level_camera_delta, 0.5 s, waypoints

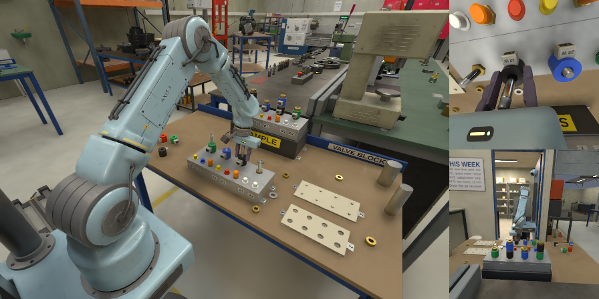R 56 472 680, -11 98 -16, -84 0 54, 37. Base. Camera 572, 0 55 84, 100 0 0

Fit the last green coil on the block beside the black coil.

R499496500500500500515 B500500500
